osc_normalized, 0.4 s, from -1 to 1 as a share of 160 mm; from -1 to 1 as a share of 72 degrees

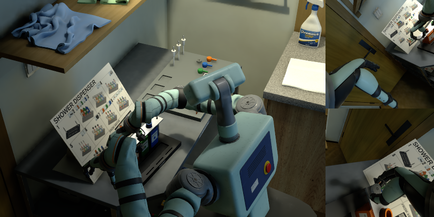R 473 101 123, -1 -1 -100, 87 49 -1, 27, tips 13 20 104, 20 59 105, 5 60 105. L 302 382 315, 0 0 -100, -100 0 0, 81, tips 13 10 103, 18 -89 104, 3 -90 105. Base. Camera -395 1083 1329, 44 -65 -61, -84 -55 -2

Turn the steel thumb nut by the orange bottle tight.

[0.001, 0.003, 0.003, 0.006, 0.002, 0.616, 0.49, -0.001, 0.027, 0.000, 0.005, -0.020, 0.000, 0.006, -0.027, 0.000, -0.001, 0.002, 0.000, 0.000, 0.000, 0.000, -1.00, 0.000, 0.000, 0.000, 0.000, 0.000, 0.000, 0.000, 0.000, 0.000, 0.000, 0.000, 0.000]
